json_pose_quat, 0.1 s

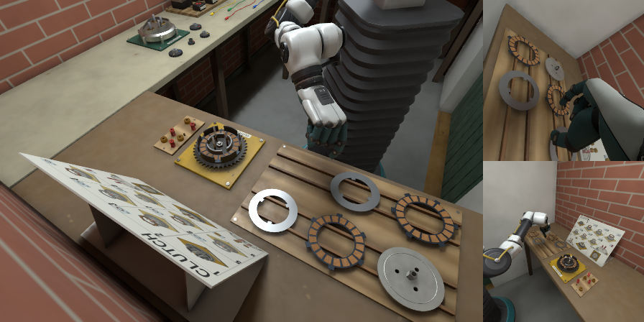R 523 -400 131, 25 -10 -96, 87 46 18, 24, tips 14 17 124, 21 78 125, 6 35 76, -9 33 67, -20 32 67. Base. Camera 903 -588 558, -65 0 -76, 7 100 -6
{"arm": {"position": [0.523, -0.400, 0.131], "rotation": [0.134, 0.520, 0.843, 0.024], "gripper": 0.024, "thumb": [0.014, 0.017, 0.124], "index": [0.021, 0.078, 0.125], "middle": [0.006, 0.035, 0.076], "ring": [-0.009, 0.033, 0.067], "little": [-0.020, 0.032, 0.067]}, "base": [0.000, 0.000, 0.000]}

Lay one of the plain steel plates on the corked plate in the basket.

{"arm": {"position": [0.538, -0.377, 0.123], "rotation": [0.106, 0.445, 0.889, 0.017], "ring": [-0.009, 0.033, 0.068], "little": [-0.018, 0.033, 0.066]}}
